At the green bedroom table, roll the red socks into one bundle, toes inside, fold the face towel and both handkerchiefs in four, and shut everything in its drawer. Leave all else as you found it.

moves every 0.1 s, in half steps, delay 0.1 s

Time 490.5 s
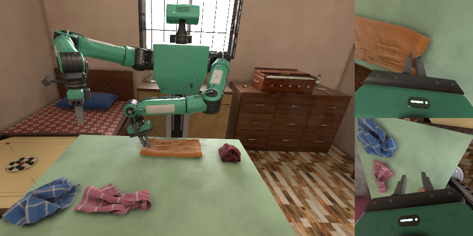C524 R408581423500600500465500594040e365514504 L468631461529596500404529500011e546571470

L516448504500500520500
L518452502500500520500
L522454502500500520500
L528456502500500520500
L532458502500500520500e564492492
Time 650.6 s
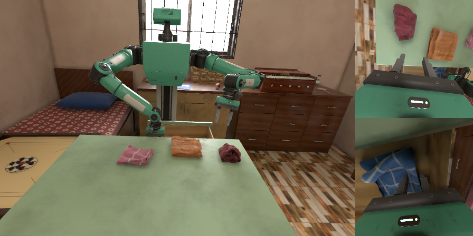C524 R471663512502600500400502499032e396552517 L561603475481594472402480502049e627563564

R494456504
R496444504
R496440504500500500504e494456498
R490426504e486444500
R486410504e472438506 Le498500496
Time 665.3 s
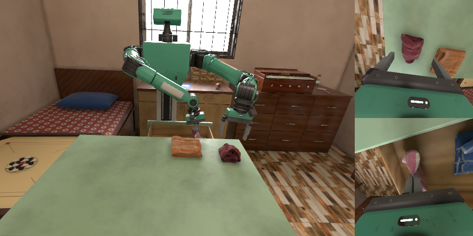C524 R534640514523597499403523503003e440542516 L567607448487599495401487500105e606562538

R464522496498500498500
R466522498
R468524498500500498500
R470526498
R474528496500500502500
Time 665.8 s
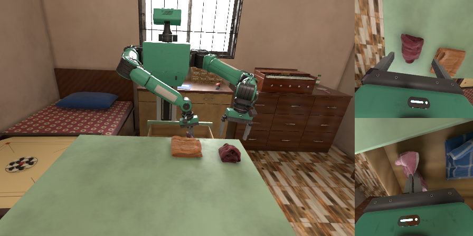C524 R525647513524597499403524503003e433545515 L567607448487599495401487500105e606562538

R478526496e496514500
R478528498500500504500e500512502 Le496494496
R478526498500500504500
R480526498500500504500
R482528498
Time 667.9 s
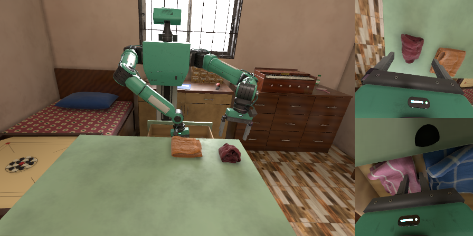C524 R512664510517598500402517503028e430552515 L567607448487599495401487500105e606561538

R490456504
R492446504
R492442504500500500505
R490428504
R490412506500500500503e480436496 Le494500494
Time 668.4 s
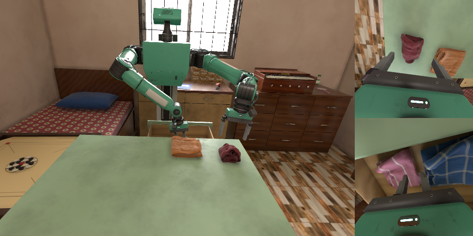C524 R510650510518598499402518503033e425542514 L567607448487599495401487500105e606561538

R490404508
R492410508
R494444506
R496478502
hold
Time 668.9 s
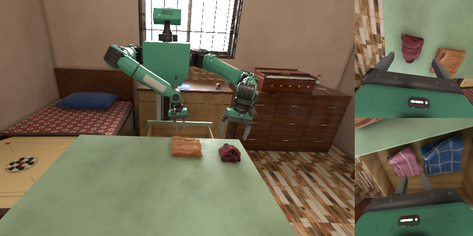C524 R509632511518598499402518503036e420529514 L567607448487599495401487500105e606561538

hold
hold
hold
R472482508 L496514500502500498500
R446466512500498502497 L496532500504500496500
R430458512 L494540500504500494500
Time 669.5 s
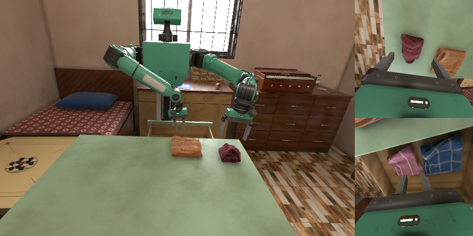C524 R505630512517598499402517503036e415526514 L567609448488599496401488499105e605562538

R430460514500498504497 L494540500504500494500
R434460514500496504500e444462512 L494542500504500494500
R436460514e444460516 L496540500504500494500
R432462514500498502500 L496538502
R432468512500498504497 L498536502
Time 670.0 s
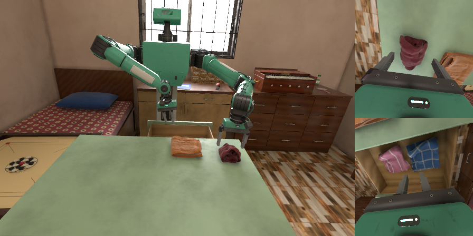C524 R486619516515599499401515500031e399516518 L566622447493600500400493499105e600566536

R432474512 L498536502
R430478512 L500538502
R428484510 L498538502
R430486508e434490526 L498534502500500498491
R430488510e440492528 L498520502
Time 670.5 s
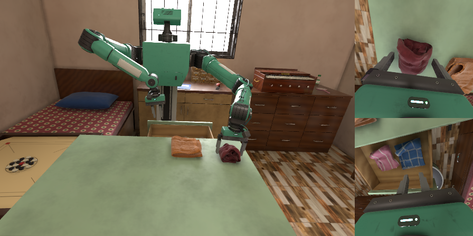C524 R469614518514599500401514499028e382511525 L566632447493600500400493499102e598570536

R430490510500500500496e436492532 L500506502498500500486
R430492510e434496536
R430490510e426510540 L498496502500500500492
R430490510e424526542 L498498502
R432490508e420538546 L498498502500500500490
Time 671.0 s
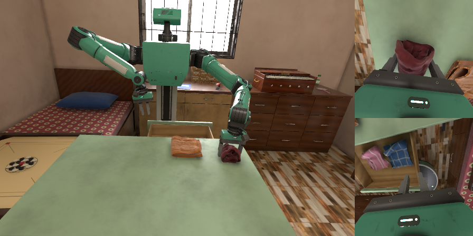C524 R452612521514599500401514499024e363512535 L566633447493600500400493499080e598571536

R430490508e428530550 L500498502500500500490
R430490510500500500497 L500498502500500500492
R430490510
R432490510e438532560 L500498502500500500492
R430490510e436534566
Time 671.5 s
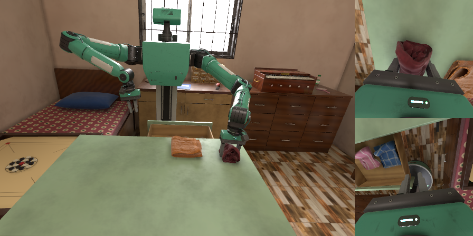C524 R433609523515599500401515499021e344518550 L566633447493600500400493499054e598571536

R434492510
R460494506 L500500502
R486496504
hold
L500498502500500500495
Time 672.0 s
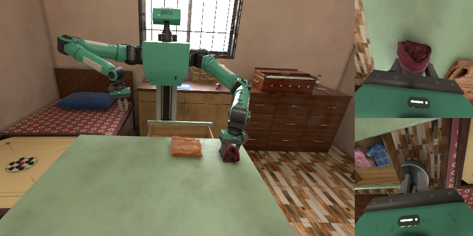C524 R424608524515599500401515499021e337521560 L566633447493600500400493499054e598571536

hold
hold
hold
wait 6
R502500502 L502496502
hold
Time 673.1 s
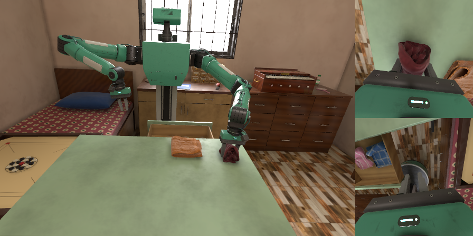C524 R424608524515599500401515499021e337521559 L566633447493600500400493499049e598571536

hold
hold
L500498502498500500495
hold
hold
hold
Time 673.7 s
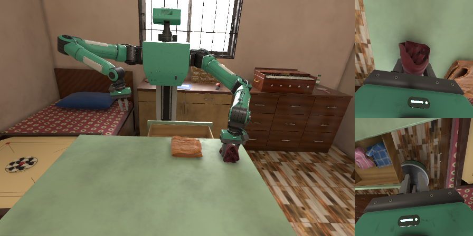C524 R424608524515599500401515499021e337521559 L566633447493600499400493499044e598571536

L500500502500500500496
hold
L500496504
L500490504
L500484502
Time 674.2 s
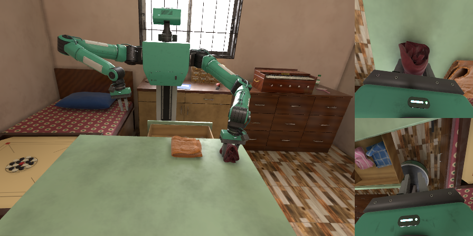C524 R424608524515599500401515499021e337521559 L566632448493600499400493499041e599571537

L500480502
L500474504
L498462508
L494448512
L494444516e512476498
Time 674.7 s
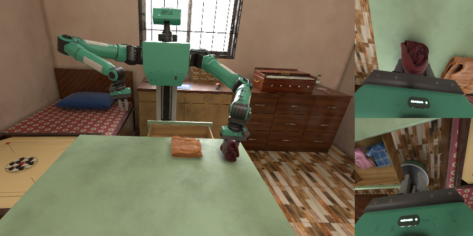C524 R424608524515599500401515499021e337521559 L566624449493600499400493499041e601568537

R500498502 L494450516
L498470510
hold
hold
hold
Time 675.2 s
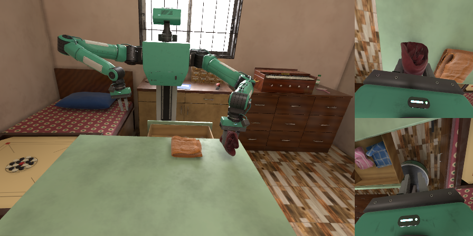C524 R424608524515599500401515499021e337521559 L565618450493600499400493499041e603565538

hold
hold
hold
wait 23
L470488534502514502500
L440478566504528502500
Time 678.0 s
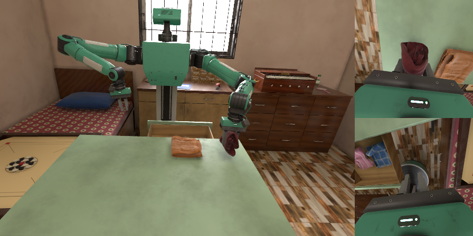C524 R424608524515599500401515499021e337521559 L563617452493600500400493503041e604565538

L426474582504536502500
L426476580504536504500
L430480578504536504500
L430484578504536504500e504500504
L432490576504534504500
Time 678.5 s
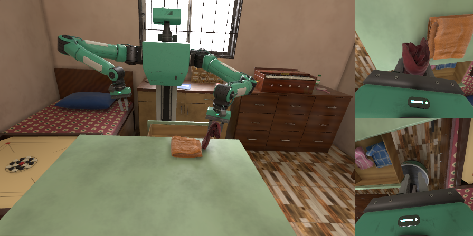C524 R424608524515599500401515499021e337521559 L547613470492600505405490530041e608567542

L434494572504534504500
L436500570504532504500
L436502568504532504500
L438504566504532504500
L440506564504532502500
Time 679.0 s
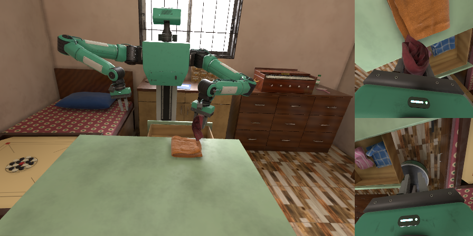C524 R424608524515599500401515499021e337521559 L530612488491599511419486556041e606569541

L442506566504532502500
L440506566504532504500
L440508564504532504500
L442508564504532504500
L444512562504530502500
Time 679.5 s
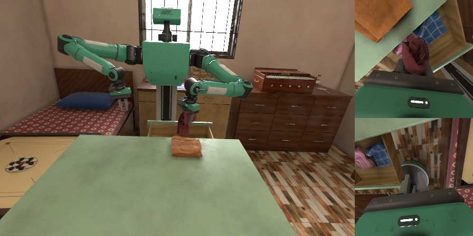C524 R424608524515599500401515499021e337521559 L514615505492598516439482577041e599574538

L446516560504530502500e466514482
L450524554504528504500
L454528550504526504500
L456534548502526502500
L456538546502526502500
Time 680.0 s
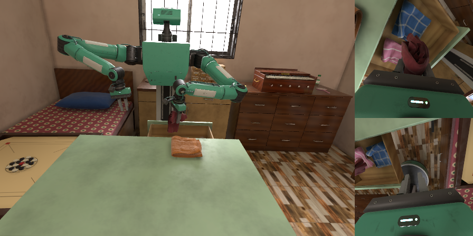C524 R424608524515599500401515499021e337521559 L499622520495598521463478590041e590579535

L458540546502524502500
L458542544502524504500
L460542542502526504500
L462544542502526502500
L466544540502524502500
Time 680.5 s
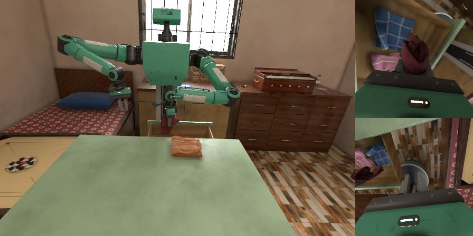C524 R424608524515599500401515499021e337521559 L488633531499597524485476596040e580586534

L470544536502522502500
L476544528502514502500
L482546524
L488548518
L492550518
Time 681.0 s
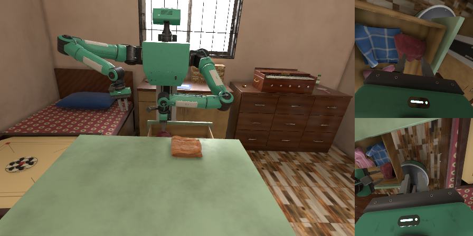C524 R424608524515599500401515499021e337521559 L482644538500597526496474596040e574593535

L494550514
L494546512
L496528508
hold
L502500500
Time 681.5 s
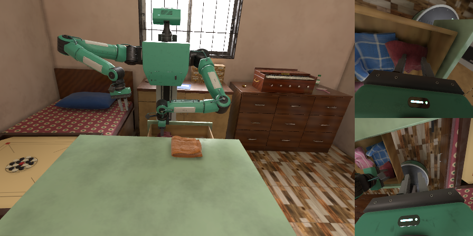C524 R424608524515599500401515499021e337521559 L481655540500597526495474596040e572597538

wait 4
L502498500
hold
hold
hold
L508482502500502500505
L512466500500502500510
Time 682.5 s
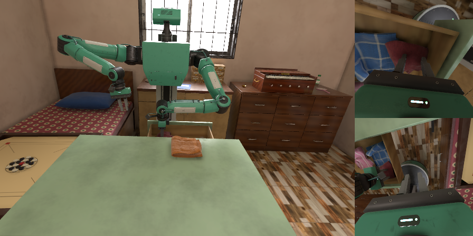C524 R424608524515599500401515499021e337521559 L482653540500597526496474597050e573597538

L518460498
L522466500498500502503
L528476500494498512500
L534484500490498522503
L540492502490498528500
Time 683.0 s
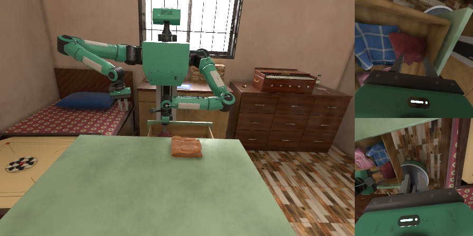C524 R424608524515599500401515499021e337521559 L487646539492597522497478597056e583593540

L544496502488498528504e590488548
L546498502488498528500
L546496500488498528503
L546496500488498528500
L546496500488498528503
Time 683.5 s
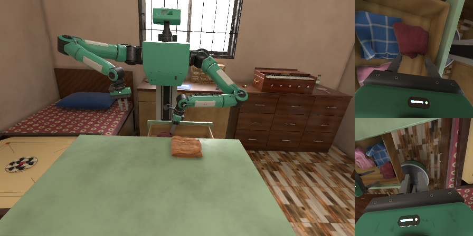C524 R424608524515599500401515499021e337521559 L500646539465593510500489599066e607590555

L546496502488498528500
L546496502488498528504
L544496500488498528500
L544496500488498526500
L528496500492498518500
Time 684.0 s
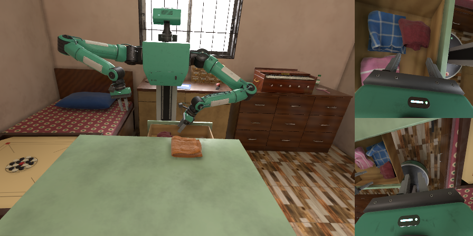C524 R424608524515599500401515499021e337521559 L511645539444583500500499600070e625582574

hold
hold
hold
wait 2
L500498504
hold
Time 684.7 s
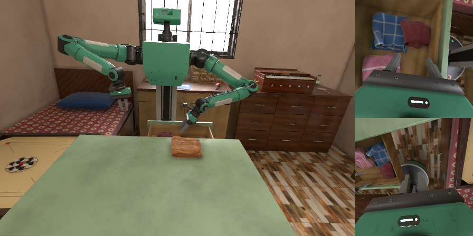C524 R424608524514599500401514499021e337521559 L512645539443582500499500600070e626581576

L500500504
hold
hold
hold
L498472490502488494500
L498446480504476490497
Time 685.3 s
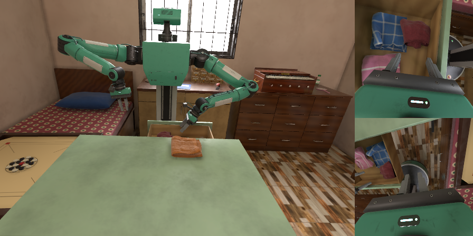C524 R424608524514599500401514499021e337521559 L512643539444583499496499600070e626581576

L496434474504472488500
L496438472506472490500
L496442470506472490500
L498448466506470488500
L494452462506470488500
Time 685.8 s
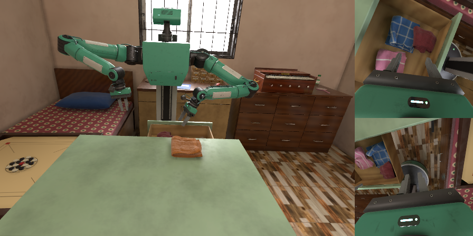C524 R424608524514599500401514499021e337521559 L511628531455588489470496595067e623580568

L494460456506470488497
L494466450506470488500
L494470448506470488497e462492444
L492472446506470488500e460492444
L492474446506470488500
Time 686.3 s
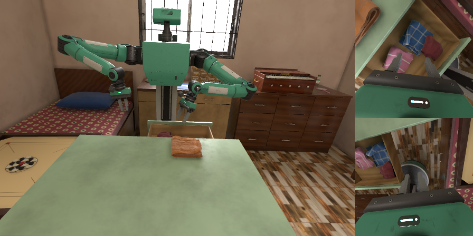C524 R424608524514599500401514499021e337521559 L509618516470594484443496582063e614579555

L492474446506470488500
L494474446506470488500
L494474446506470486500
L494476446504470486497
L492478446504470488500
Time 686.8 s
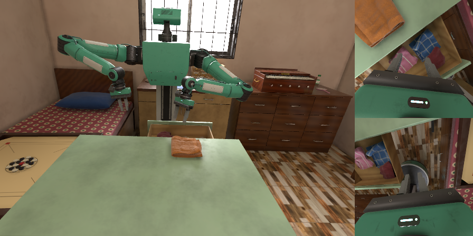C524 R424608524514599500401514499021e337521559 L507613503484597483424499565060e602577542

L492482446506470488500
L494486446506472488500
L494492448504472488500
L492498446504472490500
L492500446504472490500
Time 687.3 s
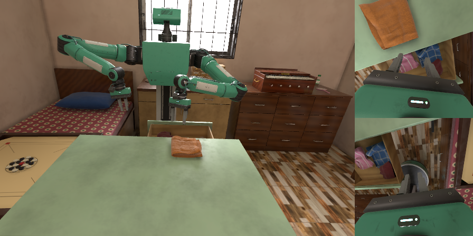C524 R424608524515599500401515499021e337521559 L505610488499599486410505543060e589574532

L494500446504474488500
L494502446504474488497
L492502446504472490500e446482470
L492504448506472490500
L492502446504474490500
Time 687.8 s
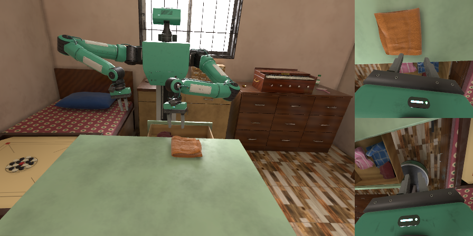C524 R424608524515599500401515499021e337521559 L502611472513599493403514518057e575571524

L492502446504474488500
L492502446504472488500
L494502452504474490500
L498500470502484494500
hold
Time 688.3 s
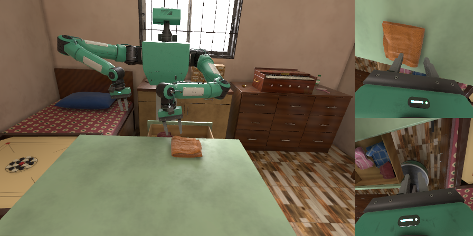C524 R424608524515599500401515499021e337521559 L500612460522598501402522499057e560567519

hold
hold
hold
hold
L504522504500500502500
L506544506500500504500
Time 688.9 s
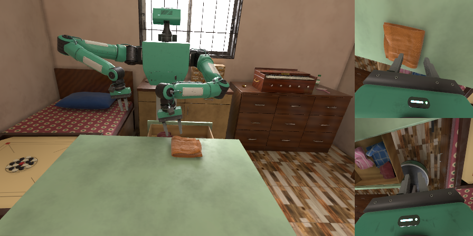C524 R424608524515599500401515499021e337521559 L501612461522598500402522499057e561568520

L510556508500500504500
L508552506
L506542506500500502500
L502532504
L502526502
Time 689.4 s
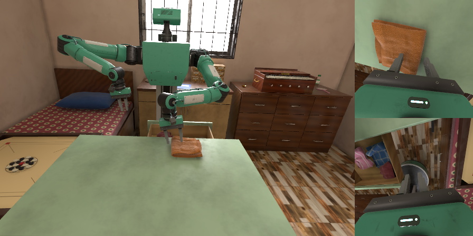C524 R424608524515599500401515499021e337521559 L502626462519598500402519499057e562574522

L502526502
L502526502e496506502
L502524502498500500496
L504514502
L506504502500500498492
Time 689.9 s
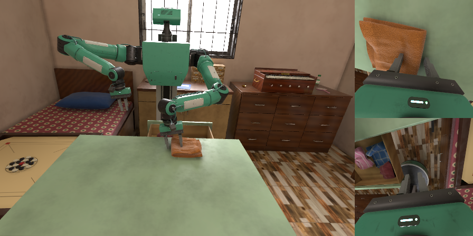C524 R424608524515599500401515499021e337521559 L502632462520598500402520499053e562576523

L508502502500500496500
L508502502500500494495
L508502502500500494500
L508502502500500494493
L510502502500500494500
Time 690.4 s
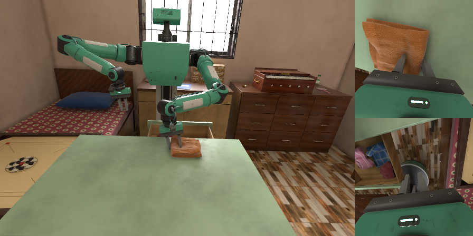C524 R424608524515599500401515499021e337521559 L504632462525597500403525499036e561576522

L510502502500500492495
L512502502500500492500
L510502502500500490495
L512502502500500488500
L510500502500500488494
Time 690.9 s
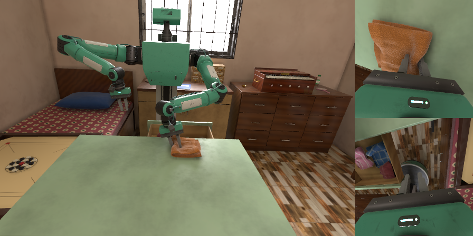C524 R424608524515599500401515499021e337521559 L505632462533595499405533500027e559575522

L510502502
L510504502500500496490
L512504502502498498490
L510504502502498500493
L508504502500500502493
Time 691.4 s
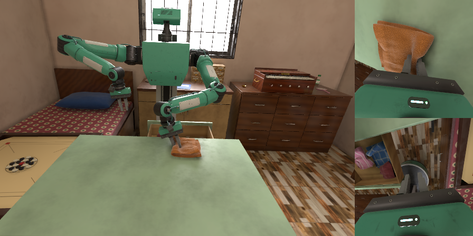C524 R424608524515599500401515499021e337521559 L507632462536593500407536499012e558574521

L506504502500500500494
L506504502500500500494
L504506502500500500494
hold
hold
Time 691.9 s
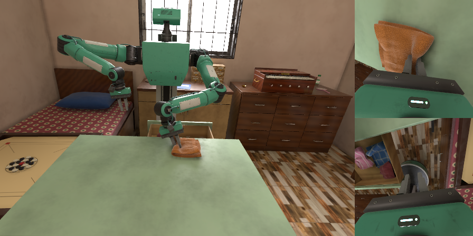C524 R424608524515599500401515499021e337521559 L507632462536593500407536500011e558574521

L506492502
L508480502
L510470502
L510464504
L510454506500500504500
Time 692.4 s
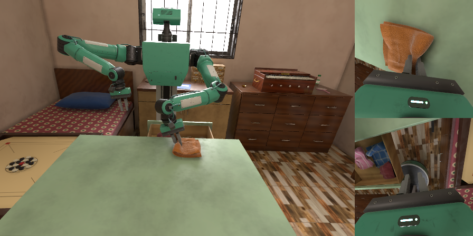C524 R424608524515599500401515499021e337521559 L508626462536593500407536500011e560572521

L512450506500500506500e524474496
L514444506500500508500e530456492
L516442506500500508500e534442490
L518442508500498510500e538442494
L518442514500498510500e540446498
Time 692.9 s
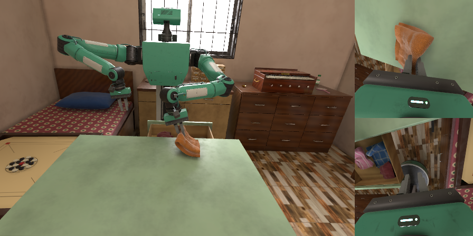C524 R424608524515599500401515499021e337521559 L512612463529596500404529499011e569561520

L518444522502500508500e536450500
L518444528502500506500e536448502
L520446532500500506500e540450506
L520446536500500506500e544446510
L520446540500500506500e542450512
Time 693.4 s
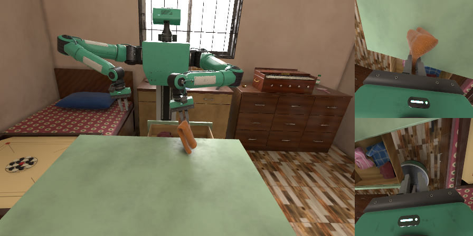C524 R424608524515599500401515499021e337521559 L516599470524597499403524500011e581547521

L518450536502500506500e534464512
L512468524e520484508
Le506492502
hold
hold
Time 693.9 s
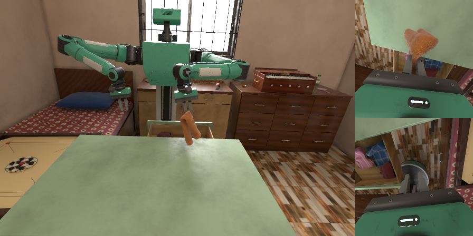C524 R424609524515599500401515499021e337522559 L518593475521598500402521500011e586542523

hold
hold
hold
L502500502
hold
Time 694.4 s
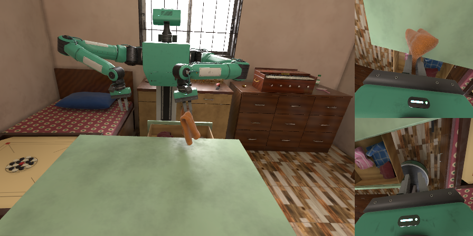C524 R424608524515599500401515499021e337522559 L518593475521598500402521500011e586542523

L502498502
hold
hold
hold
hold
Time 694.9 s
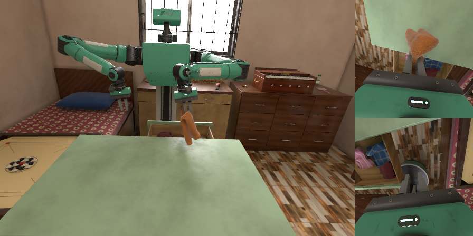C524 R424608524515599500401515499021e337522559 L518592475521598500402521500011e586542523

L502498502
hold
hold
hold
hold
